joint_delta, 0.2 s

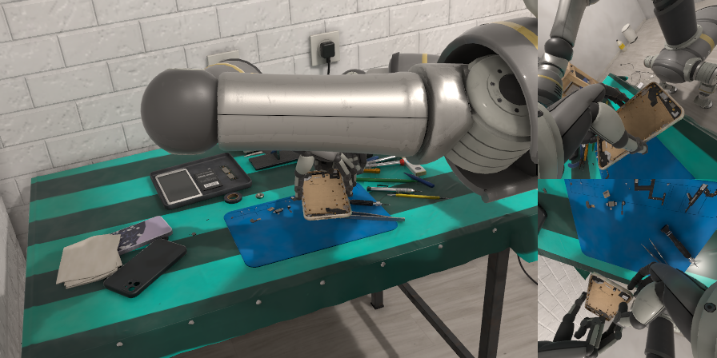R joints 105 -8 -82 49 122 -86 86, 577 230 123, -83 56 0, 0 0 -100, 14, tips 14 21 91, 14 58 91, 6 36 62, -9 34 55, -18 33 50. L joints -16 104 34 116 131 -63 -87, 520 277 129, -1 -1 -100, 28 96 -1, 72, tips 12 4 104, 20 -81 105, 5 -82 105, -8 -36 47, -18 -35 42. Torso joints 115. Camera -275 594 636, 84 -24 -48, -32 -94 -10

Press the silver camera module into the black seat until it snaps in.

R499500500505499503504497t500503500i500497500m500500499r500500500l500500500 L500500500500500500500485t502470500i499519500m501510500r500501501l500500500
